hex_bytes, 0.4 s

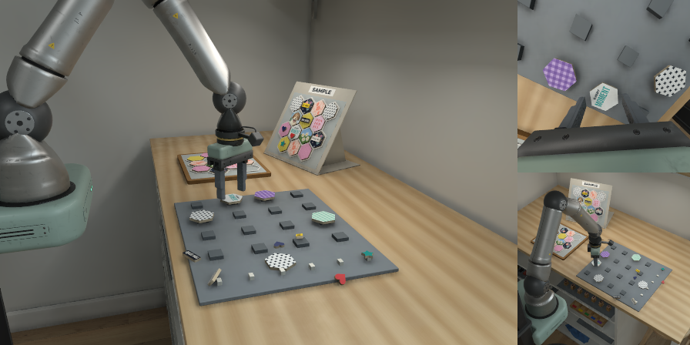R -67 367 957, 0 100 0, -64 0 -77, 62. Camera 1230, 0 32 95, 100 0 0

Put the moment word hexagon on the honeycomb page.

8007FF8758008008006F2
